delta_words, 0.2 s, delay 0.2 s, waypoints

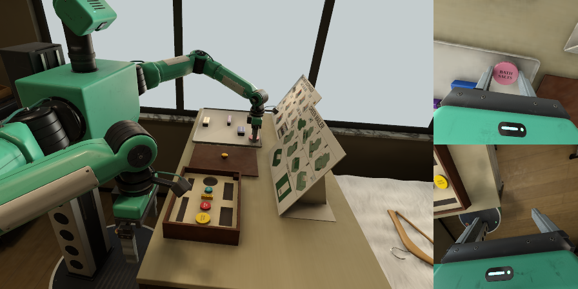R -134 436 387, 0 100 0, -10 0 -100, 110. L 219 622 1193, 0 100 0, -8 0 -100, 52. Base. Camera 1469, 2 49 87, 100 -4 0

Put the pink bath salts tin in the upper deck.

R down 1 tipaway 0 L left 10 up 30 near 10 tipaway 0 close 6 B501499500
